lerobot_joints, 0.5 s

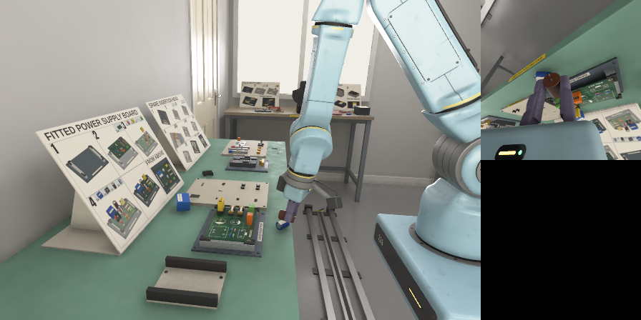R joints 1 30 -8 144 -12 -5 29, 393 -55 55, 16 -7 -98, 39 92 0, 23. Torso joints 584. Camera 433 580 383, 12 -95 -29, -99 -13 2
{"j1.pos": 1.3, "j2.pos": 29.8, "j3.pos": -7.7, "j4.pos": 144.5, "j5.pos": -12.0, "j6.pos": -4.5, "j7.pos": 29.3, "grip.pos": 32, "t1.pos": 583.6}

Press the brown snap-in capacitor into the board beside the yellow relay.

{"j1.pos": 15.2, "j2.pos": 30.3, "j3.pos": 5.4, "j4.pos": 144.1, "j5.pos": -37.0, "j6.pos": -4.3, "j7.pos": 8.1, "grip.pos": 0, "t1.pos": 583.6}
